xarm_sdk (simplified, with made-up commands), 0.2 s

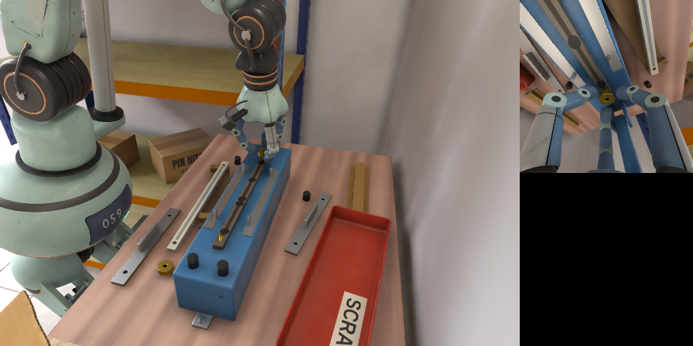R 372 106 108, -1 20 -98, -62 77 16, 33, tips 0 -25 147, 21 13 146, -22 11 147. Base. Camera 570 -490 453, -28 79 -54, 94 33 1
arm.set_servo_cartesian([372.1, 106.2, 108.4, 170.6, 6.4, -142.4])
arm.set_gripper_position(197)
arm.move_thumb(0.0, -24.5, 146.5)
arm.move_index(20.6, 13.0, 145.8)
arm.move_middle(-21.8, 11.3, 146.7)
base.move(0.0, 0.0, 0.0)

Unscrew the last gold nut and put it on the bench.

arm.set_servo_cartesian([371.9, 106.0, 108.5, 169.1, 1.7, -167.5])
arm.set_gripper_position(202)
arm.move_thumb(0.0, -25.4, 146.5)
arm.move_index(21.0, 12.3, 146.7)
arm.move_middle(-21.8, 12.5, 146.7)
